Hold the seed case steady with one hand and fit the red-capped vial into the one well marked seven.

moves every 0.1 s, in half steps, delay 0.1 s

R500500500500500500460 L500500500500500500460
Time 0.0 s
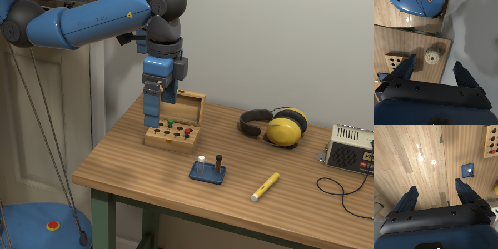C531 R494637484500600500530500595094e422603509 L480657616500600500530500595094e404620629

R498504510501498497460 L503500492500500500460
R496512524501494493460 L510498479500500500460
R495526543501490488500 L520498459
R492538564500484482460 L528500439500498500500
R491546581502480477460 L534498425500498500460
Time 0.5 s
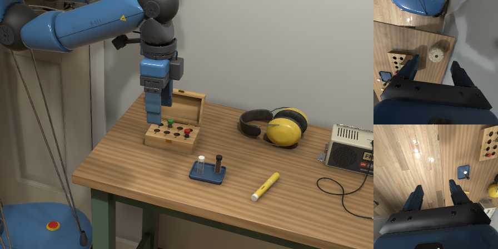C531 R493641491507600501524498597058e418606511 L483657609500600501530499596073e407620628

R489550586503480474460 L539498418498498501466
R489550589503480474463 L541498412
R488550591503478474500 L541498412499498498500
R488552591501478475500 L541498412499498498500
R488550591503478474500 L541498412
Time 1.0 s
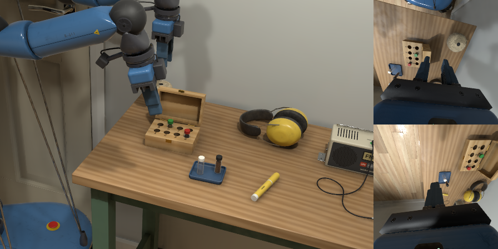C531 R490655515530595505503493600000e398616522 L493657586500600501528499596031e422618620

R488550591503478474500 L541502412498498501500
R489550590502478472500 L540508415498496501500
R488550591503478474500 L537522419
R488550591503478474500 L534542425499498498500
R489548584503478474500 L529562441
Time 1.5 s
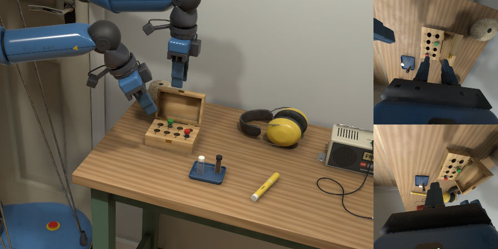C531 R487669541550585515480494598000e380620526 L504661562499600501526500597031e437611607

R489544575503478474500 L520578461
R492540555504480476500 L512576479
R498536532503484479500 L504562494
R500526513502488486500 L502544499
R502514504500492491500 L501524502
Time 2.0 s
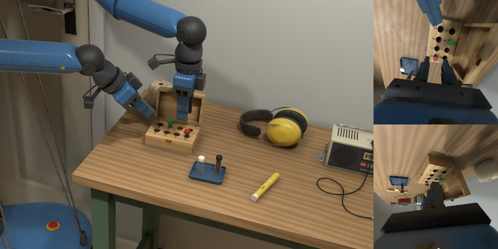C531 R486680556564572526463499593000e372620526 L508679554500600501525499597031e444606600

R502506499 L501510502
hold
hold
R500502500 L500502500500498500500
R504510498 L504510500
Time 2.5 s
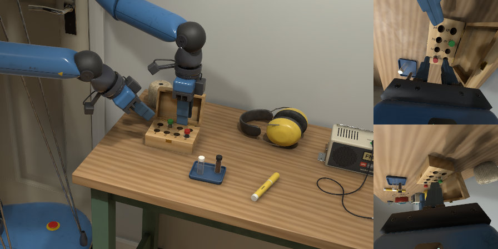C531 R486681556565571528460500592000e371620526 L508682554500600500525500597031e445605600

R508520498 L511518499
R512532496500498500500 L513524500
R512538496 L511528499
R508532498 L508526498
R502524499 L504522498
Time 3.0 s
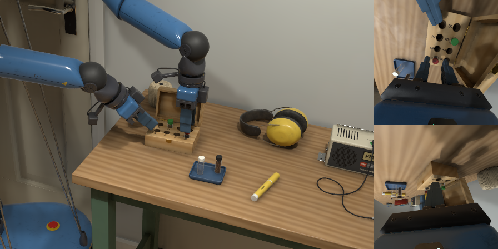C531 R488689555565571528460500591000e375620526 L511688554500600500524500597031e449602597

R497516499 L500516500
R498510501 L496510502
hold
hold
L502502499
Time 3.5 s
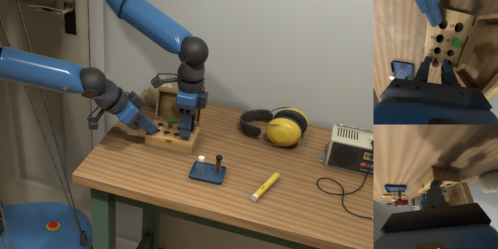C531 R488691555565570528460501592000e377620527 L511691554500600500524500597031e451600596

hold
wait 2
L502500499500500500478
hold
hold
L501500502
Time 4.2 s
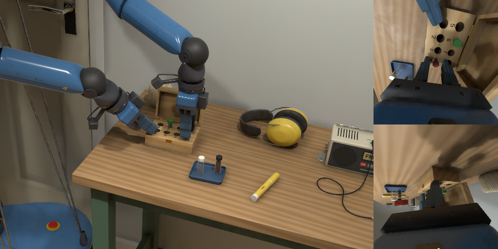C531 R488691555565570528460500592000e377620527 L511691554500600500524500597030e451600596

hold
L500498500
L500494500500500500494
L500486500
L500474500
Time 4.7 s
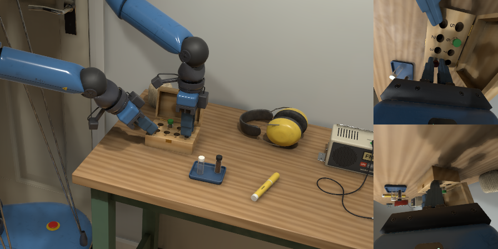C531 R488691555565570528460500592000e377620527 L511691554500600500524500597015e451600596

L501464502
L501458502
L498462505
L489476523
L481494538
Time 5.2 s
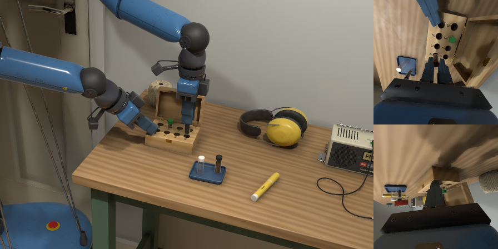C531 R488691555565570528460500592000e377620527 L510681554500600500524500597015e447604599

L480504541
L484506535
L490508521
L497510508
L501508502
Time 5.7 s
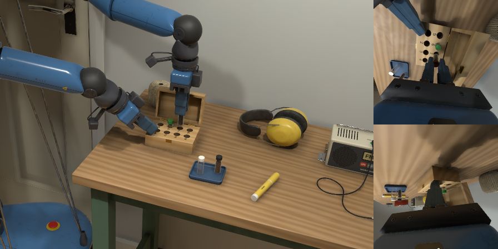C531 R488691555565570528460501592000e377620527 L506681563500600500524500597015e440610606

L502504499
hold
hold
L500506500
L499514498
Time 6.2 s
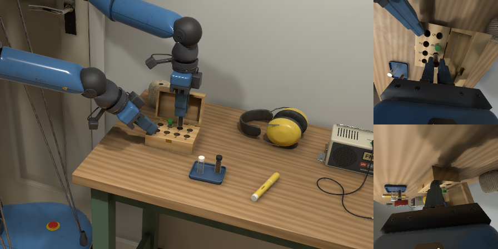C531 R488691555565570528460500592000e377620527 L506682564500600500524500597015e440610606

L499520498
L500522500
L500528500
L502530499
L502524499
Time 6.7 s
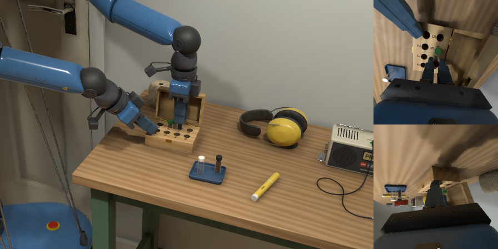C531 R488691555565570528460500592000e377620527 L506689563500600500524500597015e441609605

L500514500
L500506500
hold
L500502500
hold
L500502500500500500514
L500502500500500500509
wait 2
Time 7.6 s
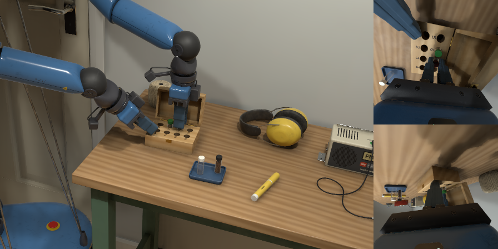C531 R488691555565570528460500592000e377620527 L506691563500600500524500597015e442609604

hold
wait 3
L502498499
L502486499
R498504501 L500474500
R497492499 L500460500
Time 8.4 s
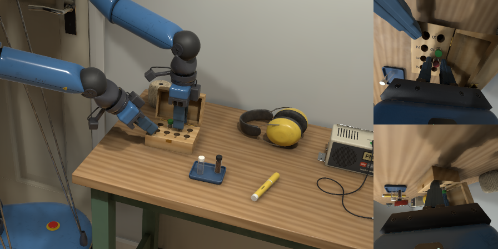C531 R488691555565570528460500592000e377620527 L506690563500600500524500597024e441609605

R497474499 L501450497
R491454496 L499444494
R480442492 L496440491
R471426488 L494430483
R466416486 L494424479
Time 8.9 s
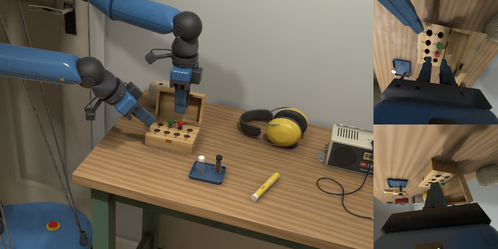C531 R486683554565571528460500591000e372620526 L506676562501600500524500597024e439610606

R469426487 L496434479
R477444489 L496454484
R486464494 L497472490
R494480496 L500484496
hold
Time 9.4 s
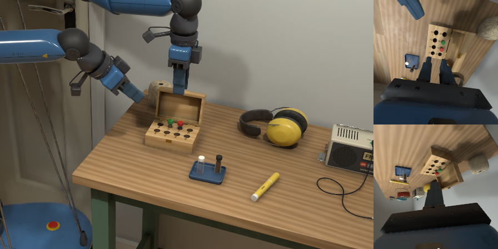C531 R479665551565571528460500592000e362620525 L504661557501600500524500597024e439609604

hold
hold
hold
hold
hold
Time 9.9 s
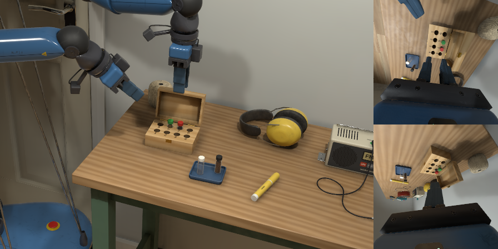C531 R479664551565571528460500592000e361620525 L504660557500600500524500597024e440609603

hold
hold
hold
hold
hold
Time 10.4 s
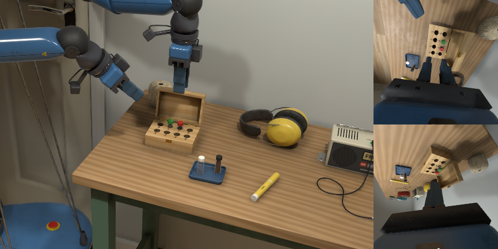C531 R479664551565571528460500592000e361620525 L504660557500600500524500597024e440609603

done
